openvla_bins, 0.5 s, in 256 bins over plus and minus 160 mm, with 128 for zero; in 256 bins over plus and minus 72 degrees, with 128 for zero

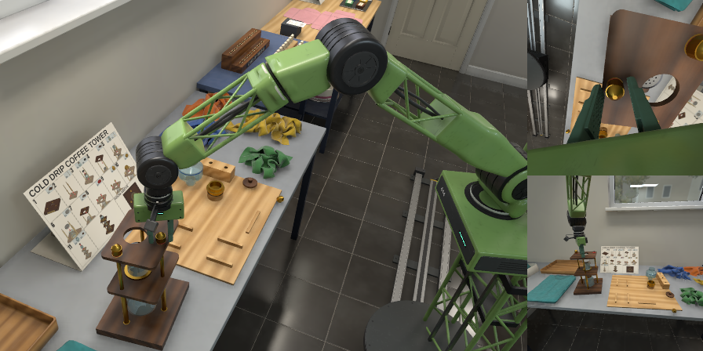R -255 160 1154, -10 78 62, -97 6 -23, 36. Base. Camera 1189, 10 -77 -63

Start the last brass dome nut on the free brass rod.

142 88 109 140 117 119 87 128 128 128
